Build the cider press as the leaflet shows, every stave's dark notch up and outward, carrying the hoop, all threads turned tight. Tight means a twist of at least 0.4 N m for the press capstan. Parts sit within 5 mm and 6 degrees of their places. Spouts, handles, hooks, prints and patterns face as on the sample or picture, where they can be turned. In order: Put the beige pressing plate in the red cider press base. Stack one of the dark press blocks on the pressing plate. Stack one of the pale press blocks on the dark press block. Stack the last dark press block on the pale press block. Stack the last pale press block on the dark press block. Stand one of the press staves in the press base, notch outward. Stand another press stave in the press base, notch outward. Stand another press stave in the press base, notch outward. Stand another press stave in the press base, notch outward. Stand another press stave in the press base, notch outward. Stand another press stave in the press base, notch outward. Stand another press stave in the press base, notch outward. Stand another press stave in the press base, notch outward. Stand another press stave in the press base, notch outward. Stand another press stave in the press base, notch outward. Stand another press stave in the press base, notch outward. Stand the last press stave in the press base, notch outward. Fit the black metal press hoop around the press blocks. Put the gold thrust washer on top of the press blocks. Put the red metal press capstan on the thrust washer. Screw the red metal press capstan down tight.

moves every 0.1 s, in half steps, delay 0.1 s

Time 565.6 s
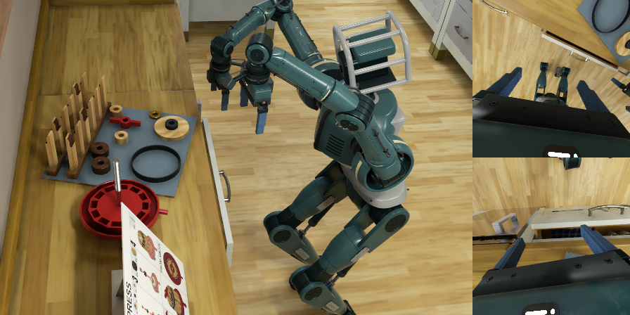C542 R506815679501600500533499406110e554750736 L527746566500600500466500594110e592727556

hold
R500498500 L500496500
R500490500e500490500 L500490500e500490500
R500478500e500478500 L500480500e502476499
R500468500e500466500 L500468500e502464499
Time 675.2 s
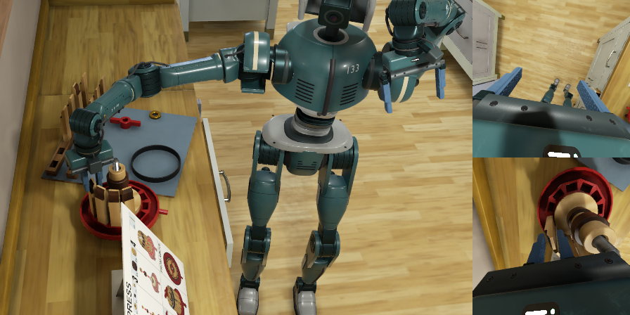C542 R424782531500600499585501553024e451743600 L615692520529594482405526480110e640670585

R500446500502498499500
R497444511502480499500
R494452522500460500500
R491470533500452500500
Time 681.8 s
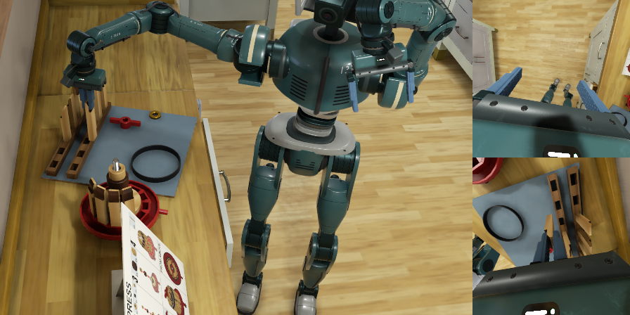C542 R410776605500600500401500517009e454730665 L596692517526594478403526497110e631670576

R580480398499514498500
R578480399499514498500
R580482398499512498500
R580482398500512500500
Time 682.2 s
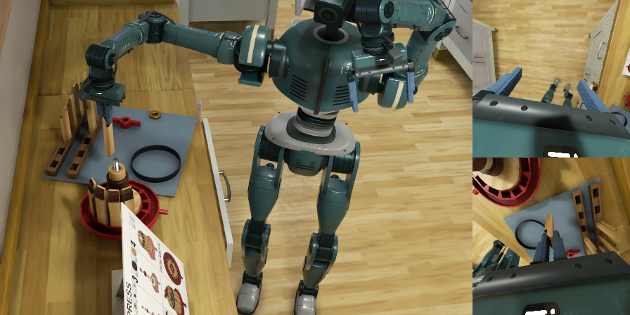C542 R427772584500600500404500527009e450733653 L596692517526594478403526497110e631670576

R580480398500514500500
R579482396497514499500
R573486395497512499500
R568492394500512500500e513512386
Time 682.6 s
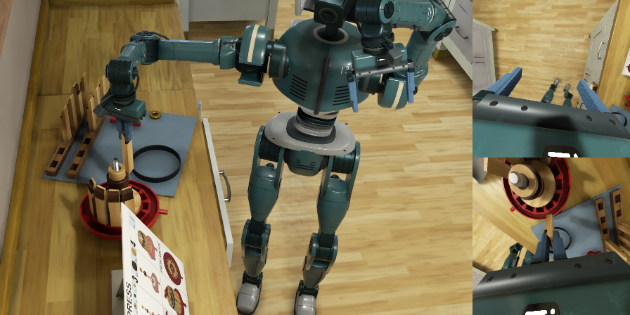C542 R444768562500600500407500536009e447739632 L596692517526594478403526497110e631670576

R559504387500514500500e519492389
R546514388500512500500e525482400
R527518408499510498500
R515522434497508499500
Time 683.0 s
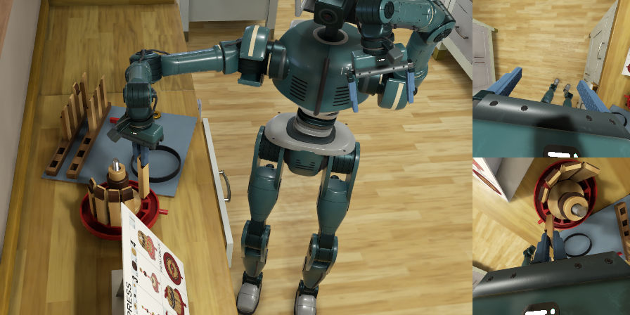C542 R457768538500600500410500544009e452739608 L596692517526594478403526497110e631671576

R505516465
hold
R498500501500500500500
hold
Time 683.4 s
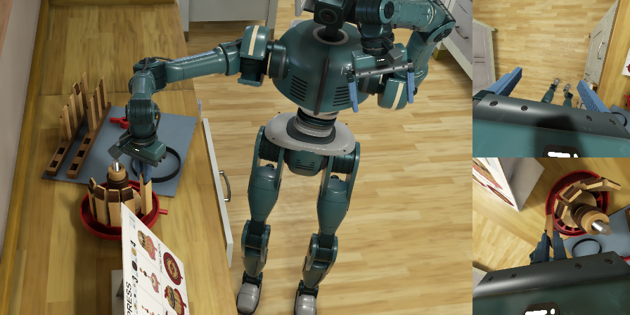C542 R459771529500600499412501547009e455739601 L596692517526594478403526497110e631670576

hold
hold
R492506502
R485512506
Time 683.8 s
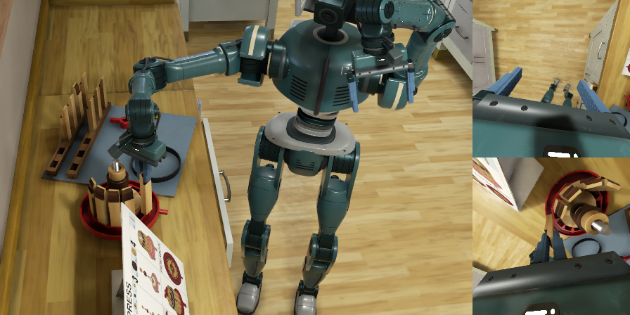C542 R459771529500600500412501547009e455739601 L596692517526594478403526497110e631670576

R482516508
R481514511503500501500
R484512509
R491510505
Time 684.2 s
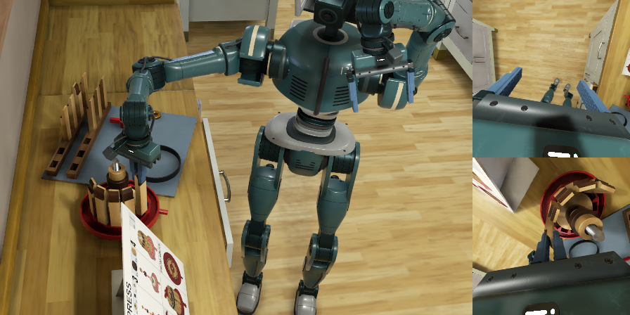C542 R455774531500600501412500547009e454740603 L596692517526594478403526497110e631670576

R497514502
R498520501
R498524501
R500526500
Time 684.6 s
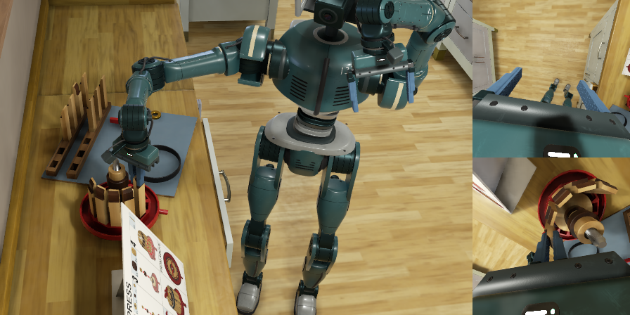C542 R454777531500600501412500547009e454741604 L596692517526594478403526497110e631670576

R500528500
R500524500
R498514501
hold
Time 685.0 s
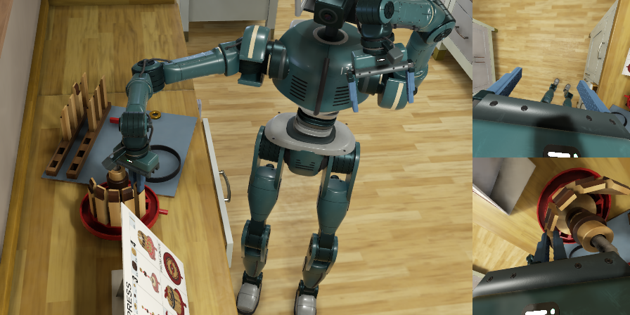C542 R454783531500600500412500547009e453743605 L596692517526594478403526497110e631670576

hold
hold
R500502500500500500515
hold
hold
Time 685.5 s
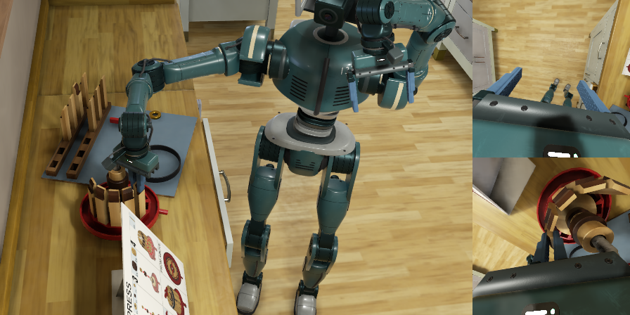C542 R454783531501600500412500547015e453743605 L596692517526594478403526497110e631670576

hold
hold
hold
R500500500
